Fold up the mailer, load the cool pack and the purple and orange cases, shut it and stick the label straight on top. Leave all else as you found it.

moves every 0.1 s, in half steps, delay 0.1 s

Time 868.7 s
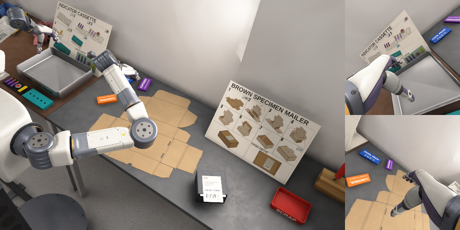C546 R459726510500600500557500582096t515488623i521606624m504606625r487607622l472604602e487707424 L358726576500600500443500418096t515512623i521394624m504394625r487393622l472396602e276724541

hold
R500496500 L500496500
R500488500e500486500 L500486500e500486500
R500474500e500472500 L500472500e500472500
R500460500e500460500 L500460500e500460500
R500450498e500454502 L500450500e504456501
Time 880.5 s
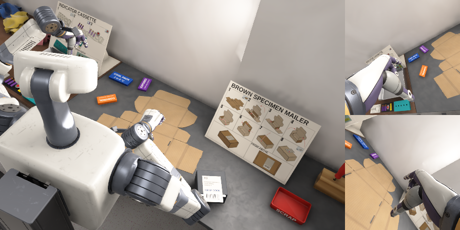C546 R496734455529589534521459589072t515488623i516606624m506544574r490540567l479539560e533743372 L413688513500600500460500408072t515512623i516395624m506456574r490460566l479461560e340686464

R488534456475524533500e472514495
R489528460479520528500e476512496
R490522467483518520500e481508495
R492516473488514516500e484508496
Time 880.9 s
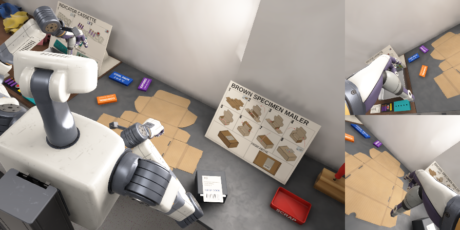C546 R493741446511598515543481588072t515488623i516606624m506544574r490540567l479539560e527746371 L413688513500600500460500408072t515512623i516395624m506456574r490460566l479461560e340686464

R494510482491510512500e488504499
R497508489494506507500
hold
hold
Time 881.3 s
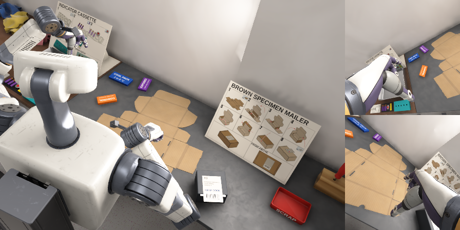C546 R492743442505599510549489586072t515488623i516606624m506544574r490540567l479539560e525747370 L413688513500600500460500408072t515512623i516395624m506456574r490460566l479461560e340686464

hold
R483520502498494500500t500510501i500490501 L535536484498524500500t500490501i500510501
R466540504499490498500t500512501i500489501 L568572466496546499500t500495501i500504501l500500499
R457554506497488495500t500513501i500487501 L587592456494558499500t500482503i500517503m500500498r500500498l500500498
R457554506499486496500t500510497i499487490 L587590458493560496500t500497501i500504501m500501500r501500500l500500499
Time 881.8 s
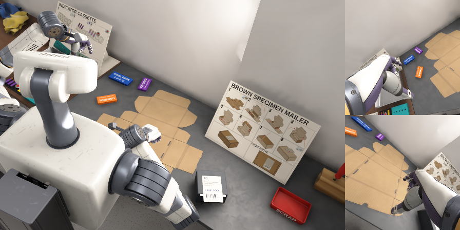C546 R489747442506599509546489588060t515496624i516597625m506544574r490540567l479539560e524748369 L420694510500600499447499415061t515506624i516402625m506456574r490460566l479461560e341689464

R457554506499486498500t500511491i500486486 L589592458493560496500t500486502i500516502m500500499r500500499l500500499
R456554503499486498500t501513483i501488484 L589594456495560497500t500502499i500497499m500500501r500500501l500500501
R456552503499488498500i500497492e491504494 L590592454495560497500t500495500i500505500m500500499r499500500l501500500
R456552503499488498500t500504492i501497496e492502498 L590592454495560495500t500505498i500493498m500500501r500500501l500500501
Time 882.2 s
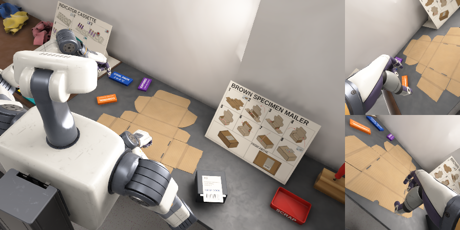C546 R480757443508599508538490592036t516511616i516579612m506544574r490540567l479539560e521749366 L438713502500600494417497444045t515495626i515413627m506457573r490460565l478461559e348699464

R457552506499486496500t499501500i500500499r500500499 L589592456493560494500t500495500i500506500m500500499r500500499l501500500
R457554506499486496500t499507500i501493497m500500498r500500498l500501498 L587592458495560497500t500504499i500496499m500500501r500500501l500500501
R458554504499486498500t500503499i500498500m501500500r500500499l500500499 L589590456495560497500i500496499
R460550504499488498500t501509496i501493497m500500498r500501498l500500498 L587592456495558497500t500505499
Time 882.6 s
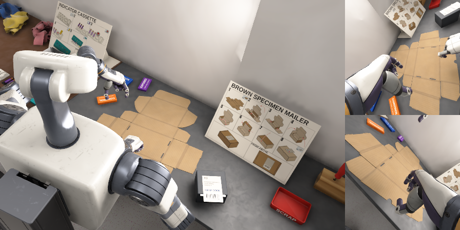C546 R471768444510599508529490595029t516516609i516576608m506544574r490540566l479539559e519750366 L455731493499599490401497483046t515496625i515412626m506457573r490460565l479461559e360709466

R475532502t501498498i500503501m500500501r500500501l500500501 L582596461495554497500
R489514501t500497499 L570596466497548497500
L549592475499534498500
L531588483499520498500
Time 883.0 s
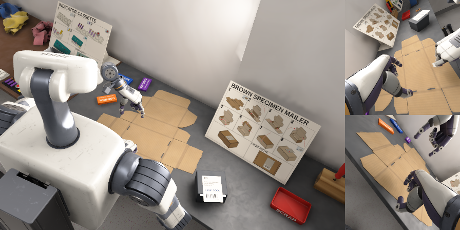C546 R466775445511599508524490597025t516519606i517575607m506544574r490540566l478539559e517751365 L472750485496599487402499521054t515500624i515406625m506457574r490460566l479461560e378718466

L512588493500510500500
L503588497500504500500
L500582500
L500570500
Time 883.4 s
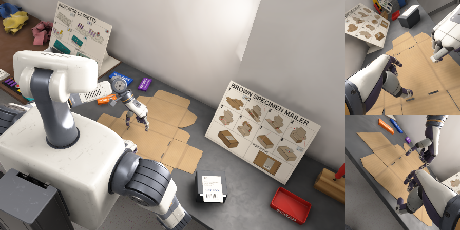C546 R466775445511599508524490597028t516517606i516577608m506544574r490540566l478539559e517751365 L476768482495599486405500531054t515501624i515406625m506457574r490460566l479461560e384723463

L500554500
L500542500
L498528501
L494528500t498497501
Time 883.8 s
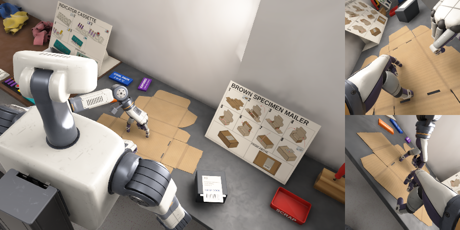C546 R466775445511599508524490597028t516517606i516577608m506544574r490540566l478539559e517751365 L477778482496599487405500530057t517503624i516406625m506457574r490460566l479461560e386726460

hold
Lt497496501i499499501
L494528500
Lt497495501
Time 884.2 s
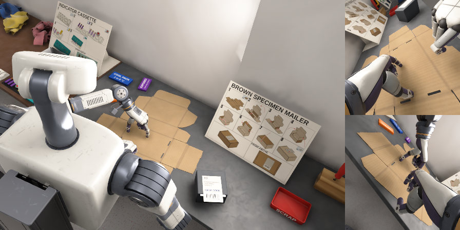C546 R466775444511599508524490597028t516517606i516577608m506544574r490540566l478539559e517751365 L477778483496599488405500530056t517503624i516406625m506457574r490460566l479461560e386726461

Lt496495501
R502502507 Lt498494501i500502500r500500499l500500499
R504502509 Lt499487501i500510501m500500497r500500497l500500498
Lt499478500i500519500l501500497
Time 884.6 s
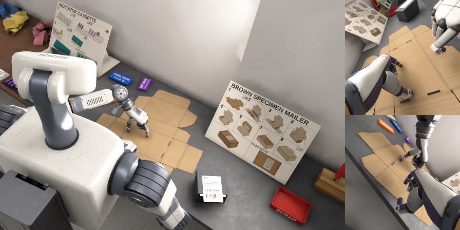C546 R466775445511599508524490597028t516517606i516577608m506544574r490540566l478539559e517751365 L477777482496599488405500530056t517503625i515407626m506457574r490460566l478461559e386726460

Lt500473500i501523500m500500497r500500497
Lt499474500i501522500m500500497r500500497l501499497
Lt499479500i501517500m500500497r500500497
R501506504 Lt498491500i500504500m500500497r500500497l500500498
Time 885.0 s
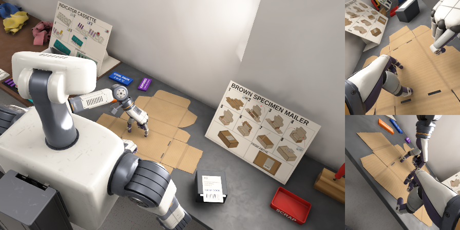C546 R466775445511599508524490597028t516517606i516577608m506544574r490540566l478539559e517751365 L477777483497599488405501530045t517496625i516415626m506457570r490460562l479460556e386726461

R501522504 Lt498495500i499500500m500500497r500500497l500500498
R500536506 Lt498498500i499498500m500500497l500500498
R502542507 Lt498500500i499496500r500499498l500499498
R503536511 Lt499501500i500495500m500499500r500498500l500499500
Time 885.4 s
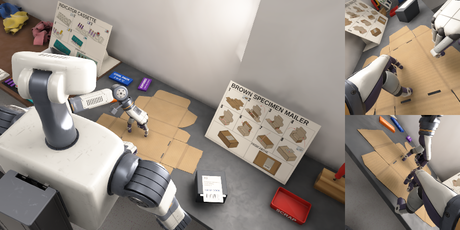C546 R466779445511599508524490597028t516517606i516577608m506544574r490540566l478539559e517751364 L477777483497599488405501530045t517496625i515415626m506457566r490460559l479460553e386726461

R506522516e509498506 Li500494499m500500502r500499502l500500501
R508506518504498499500 Lt499502500i500493499m500500503r500500503l501501503
R509500515517500496500t501500500 Lt499503500m500500503r500500503
R504494507531500493500 Lm500500503r500500503l501501503
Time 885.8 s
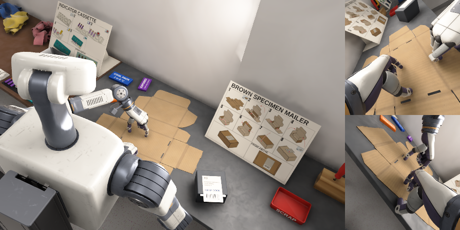C546 R466782447511599510523488597029t516516607i516577608m506544574r490540566l478539559e518751365 L477777483496599488405500530046t516496625i515413626m506457568r490459561l479460555e386726461

R503492503537500491500 Li500494500m500500503l500500502
R503492503531500491500 Lt499503500r500500502
R501496502509500496500t500502499 Lm500500502l500500501
R501502502491500502500t500503499
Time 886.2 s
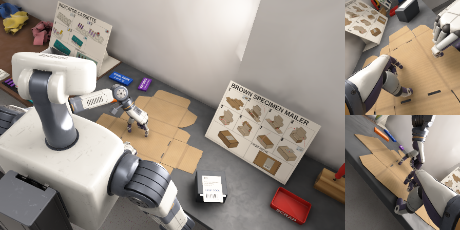C546 R466780447516594530522467592029t517516607i516577608m506544574r490540566l478539559e520751360 L477777483496599488405500530046t516496625i515413626m506456571r490459563l479460557e386726461

R500506502482500506500 Lr500501501l500500501
R500508502478500507500 Lm500500501
R499516504473500508500
R502518509474500506500t500499500e493498527
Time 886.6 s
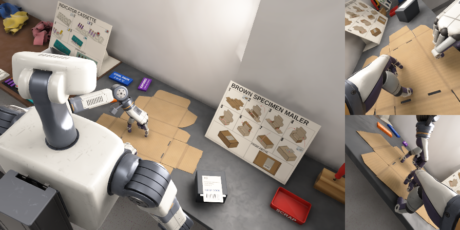C546 R466781446513598518523480595027t516519606i516577608m506544574r490540566l478539559e518751361 L477777483496599488405500530046t517496625i515413626m506457573r490460565l479461558e386726461

R506514516483500504500
R508506518496500501500 Lt498504500
R507498512513500497500t500499501
R506490508524500494500
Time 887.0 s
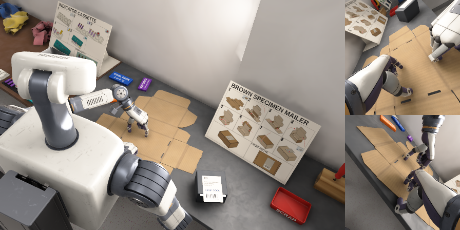C546 R466782447511599509523488597029t516517607i516577608m506544574r490540566l478539559e518751365 L477777483496599488405500530047t516496625i515412626m506457573r490460565l479460558e386726461

R505486505529500493500
R505482505531500491500
R503480505531500491500t498502499
R504478507529500493500t498502498
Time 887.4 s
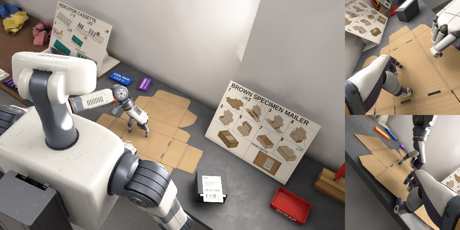C546 R467778447516595528522469592030t518515608i516577608m506544574r490540566l478539559e519751361 L477777482496599488405500530048t516497625i515411626m506457573r490460565l479460558e386726461

R506472510526500494500t497503498e512498495
R507466514524500496500e512496501
R509462521519502497500t497504498
R514460526513504497500
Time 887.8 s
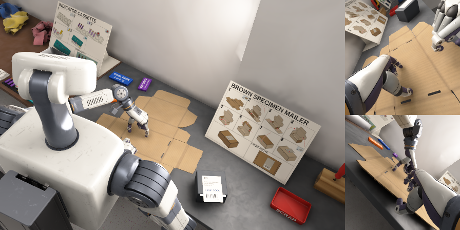C546 R467773448519588543521453586030t516516607i516577608m506544574r490540566l478539559e521751358 L477777483496599488405500530048t516497625i515411626m506457573r490460565l479460558e386726461

R520460536506510500500t498504497
R529466542499516504500
R538480545492524508500
R549498541486528513500e481502528
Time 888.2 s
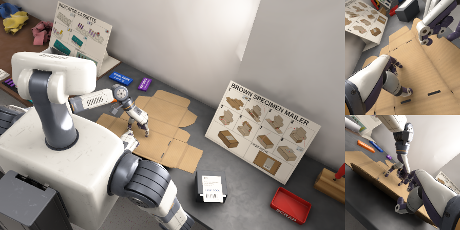C546 R470765454521587544528451583026t516519606i516577608m506544574r490540566l478539559e519751361 L477777483496599488405500530048t516496625i515411626m506457573r490460565l479460558e386726461

R557514537486532515500e486502521
R564522533486532515500t499500499e492500516
R568520532484528515500t499499500
R570516534484522513500
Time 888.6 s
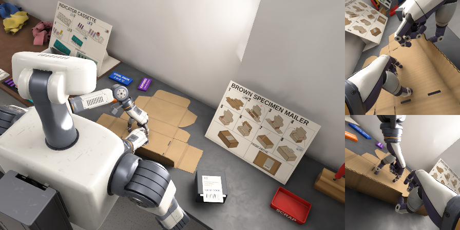C546 R481768459520593530549464579026t515519606i516577608m506544574r490540566l478539559e516751366 L477777483496599488405500530048t516496625i515411626m506457573r490460565l479460558e386726461

R564518533487516509500t499499500
R557524529490514506500
R551528527492512506500t500500499
R544526523493510504500
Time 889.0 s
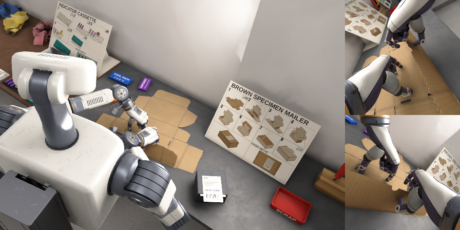C546 R492771463516596521560474576028t515518606i516577608m506544574r490540566l478539559e517750368 L477777483496599488405500530048t516497625i515411626m506457573r490460565l479460558e386726461

R527518515
hold
R509510506500502498500t499499500
hold
Li500498500
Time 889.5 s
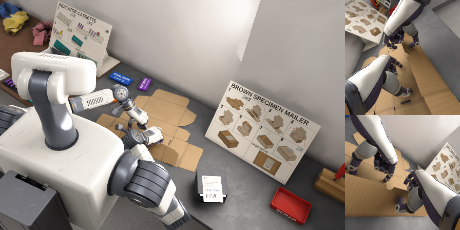C546 R495772465515597518563476574028t516518606i516577608m506544574r490540566l478539559e517750370 L477777482496599488405500530050t515497625i515408626m506457573r490460565l479460558e386726461

R507510506t498497501i499503501
R488496497500496498500t498490512i498512515
R463478484503490497500t497481517i499515517e499502498
R438470476503482495500t495482515
R426474475503478495500t498492507i501504504
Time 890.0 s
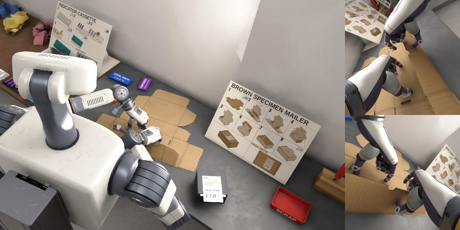C546 R492770463515597519560476576044t514507617i514589622m506544574r490540566l478539559e517750369 L477777483496599488405500530050t516498625i515409626m506457573r490460565l479460558e386726461

R423484477501470494500t501499502i500502501
R430492476500462492500t503502501
R469496474502450492500t503501500
R516498469503440495500e613466454
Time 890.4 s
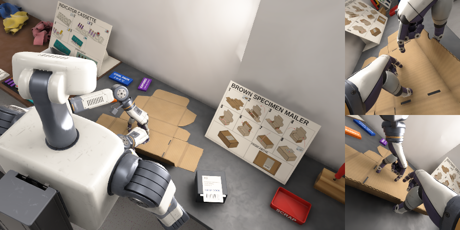C546 R478766458515596524543472586055t513499625i515594625m506544574r490540566l478539559e516751368 L477777483496599488405500530050t516497625i515409626m506457573r490460565l479460558e386726461

R556500465503436497500e656438438
R573498463504434499500e668410431
R578498462504432501500e665384428
R578496462504432501500e650364435
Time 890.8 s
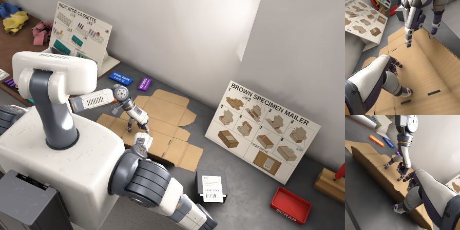C546 R484765451507595532503468595055t515499624i515594625m506544574r490540566l478539559e542740357 L477777483496599488405500530050t516497625i515409626m506457573r490460565l479460558e386726461

R578496462504432501500
R578498462504432501500
R565512473501448502500
R546526489501466502500
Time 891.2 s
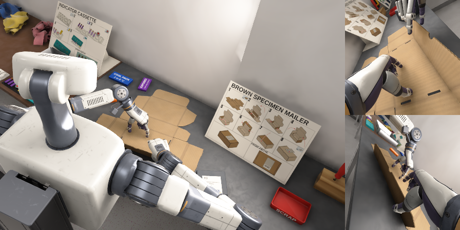C546 R498765442492594534459466585055t515499624i515594625m506544574r490540566l478539559e568713346 L477777483496599488405500530050t516497625i515409626m506457573r490460565l479460558e386726461

R523526500
R510514502500494500500
R503506503
hold
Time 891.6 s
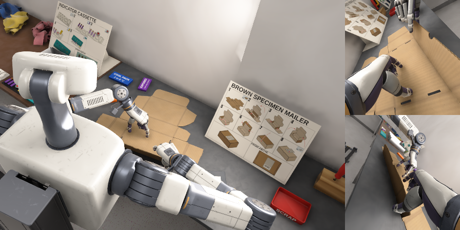C546 R504768440486593533447465577055t515499624i515594625m506544574r490540566l478539559e572704346 L477777483496599488405500530050t516497625i515409626m506457573r490460565l479460558e386726461

hold
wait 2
Re497506495
Re491516485
Re484526480
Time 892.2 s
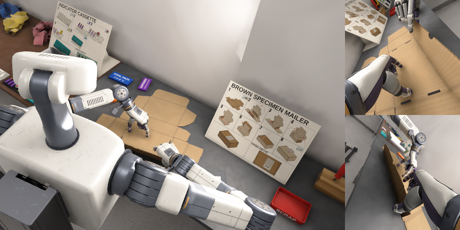C546 R504768440487593533447465577055t515499624i515594625m506544574r490540566l478539559e572704346 L477777483496599488405500530050t516497625i515409626m506457573r490460565l479460558e386726461

Re482532475
Re480534474
Re478534474
Re474536473
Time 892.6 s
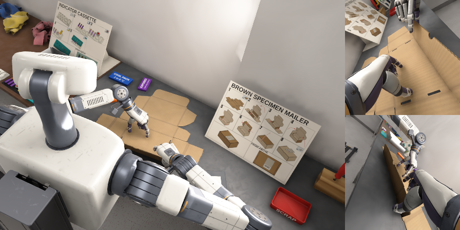C546 R504768440486593533447465577055t515499624i515594625m506544574r490540566l478539559e569710341 L477777483496599488405500530050t516497625i515409626m506457573r490460565l479460558e386726461

Re470540472
R501502504e464544470
Re463542474
hold
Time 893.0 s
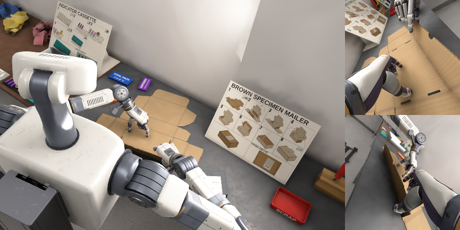C546 R504768440486593533447465577055t515499624i515594625m506544574r490540566l478539559e563717336 L477777483496599488405500530050t516497625i515409626m506457573r490460565l479460558e386726461

hold
hold
R508500518498482500500e528474536
R516496533499464498500e547454566
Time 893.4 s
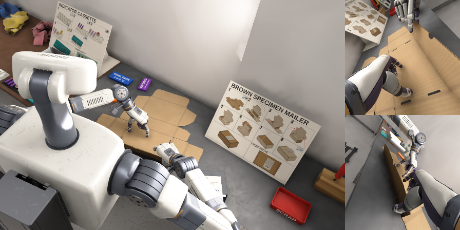C546 R504768440486593533447465577055t515499624i515594625m506544574r490540566l478539559e560720334 L477777483496599488405500530050t516497625i515409626m506457573r490460565l479460558e386726461

R521492538497454497500e541460574
R514492534494452499500e518484568
R501488535494452500500
R494484540493452502500
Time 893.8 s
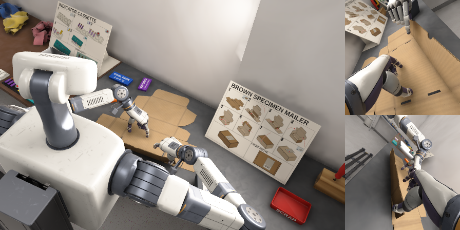C546 R506767445480594526427468560055t516499624i515594625m506544574r490540566l478539559e567714347 L477777483496599488405500530050t516497625i515409626m506457573r490460565l479460558e386726461

R483482549493458502500
R473484557491468502500
R461490556486482505500t498502500
R450494549484492506500
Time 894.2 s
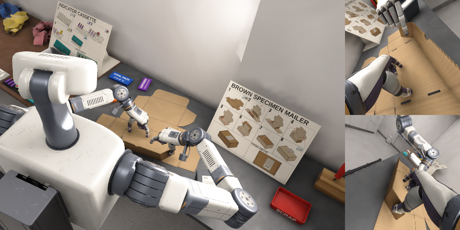C546 R503764453472595516413469538057t516497624i515594625m506544574r490540566l478539559e564718363 L477777483496599488405500530050t516498625i515409626m506457573r490460565l479460558e386726461

R444502535480498507500t498503500
R440508524477500509500
R446514509480500507500t499504501
R454516495484500506500
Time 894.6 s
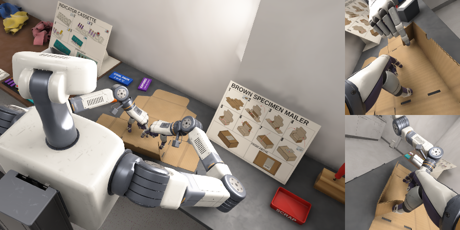C546 R492763459467594502413469539056t514498624i515594625m506544574r490540566l478539559e558721376 L477777483496599488405500530050t516498625i515409626m506457573r490460565l479460558e386726461

R464516487489502503500
R469514484493502504500e499504496
R502498500502500500500
R542474523511500497500t501501500 L492528500
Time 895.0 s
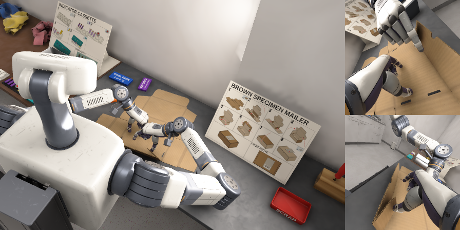C546 R484766456464593494415470542054t513500625i515594625m506544574r490540566l478539559e556723378 L477777483496599488405500530050t516498625i515409626m506457573r490460565l479460558e386726461

R570456524520500493500 L491506504
R579448505525500490500t502499500 L488476505498498500500
R568438484523500489500 L492444508498496500500
R550426471516500492500t501498500 L496420507m500500501r500500501l500500501e484472521
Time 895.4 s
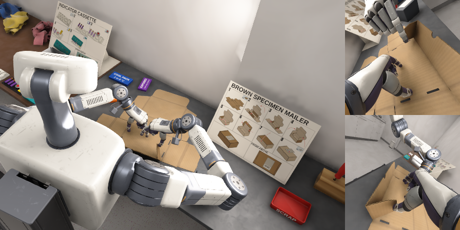C546 R495758459468595505413469539053t514501625i515594625m506544574r490540566l478539559e561718374 L476776483495599487405499530053t515499625i515406626m506457573r490460565l479460558e385726461

R529442476509500496500 L497440503e491476518
R511474490 L498474501
R502498500 Lt500501500
hold
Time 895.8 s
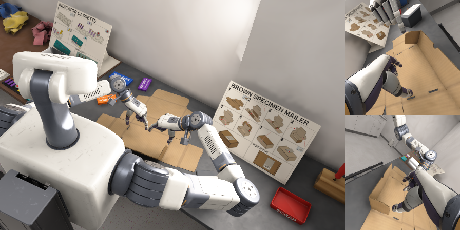C546 R502747455472595514412469536055t515499625i515594625m506544574r490540566l478539559e567713368 L475765484496599487404500529053t515500625i515406626m506457574r490460566l478460559e383722464

hold
hold
hold
R499502498
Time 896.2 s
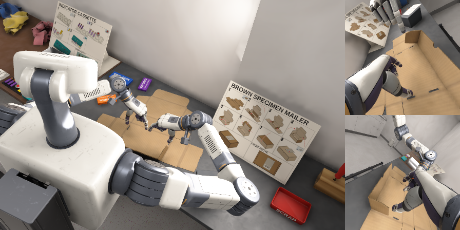C546 R502747456472595513412469536055t515499625i515594625m506544574r490540566l478539559e567713368 L475765484496599487404500529054t515501625i515406626m506457574r490460566l478460559e383722464

R499502496 L502502500
hold
L500500498
hold
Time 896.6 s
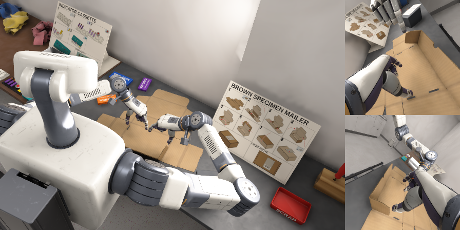C546 R502748455472595513412469536055t515499625i515594625m506544574r490540566l478539559e567713367 L475765484496599487404500529054t515501625i515406626m506457574r490460566l478460559e383722464

hold
R530512530493518494500t500502500i500496500 L473494534506482493500t500498500i500502500
R559524560489536487500t500507497i500489490 L446488567511464488500t501493497i500510491
R574528576487546484500t500510490i500488487 L431486586516454485500t500490490i500510489
